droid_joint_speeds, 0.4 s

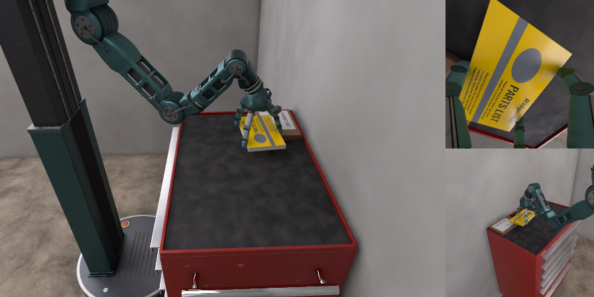R joints 15 36 101 12 -101 166, 557 -110 62, -5 -1 -100, -99 -9 5, 148, tips 0 -94 147, 65 38 154, -67 39 154. Torso joints 713. Camera 429 -972 592, 3 82 -57, 100 -4 0

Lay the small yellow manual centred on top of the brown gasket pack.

[-0.45, 0.26, -0.57, -0.18, 0.33, 0.15, 0.11, 0.000, 0.000, 0.000, 0.005, -0.002, -0.002, 0.000, 0.000, -0.003, 0.000]
